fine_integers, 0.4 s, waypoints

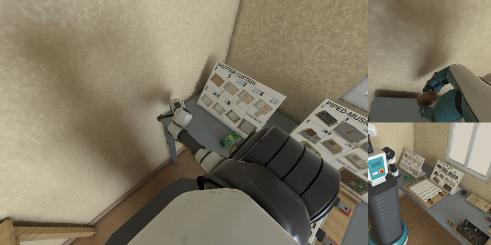R 518 -389 865, 34 -14 -93, 80 -47 37, 19, tips 16 29 124, 24 64 125, 6 63 125, -10 42 56, -22 42 51. Base. Head -42 54. Camera 46 -53 1542, 44 -39 -81, -67 -74 0
51829,-38941,86493,24414,14160,3286,1906,1570,2940,12417,2379,6420,12546,639,6272,12514,-1021,4222,5586,-2199,4203,5069,0,0,0,-7320,9441

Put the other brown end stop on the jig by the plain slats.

50319,-39016,87358,22873,16313,2795,386,1729,4380,12004,2227,5590,12326,615,5564,12207,-1021,4322,5586,-2146,4157,5122,1,14,6,-7313,9441
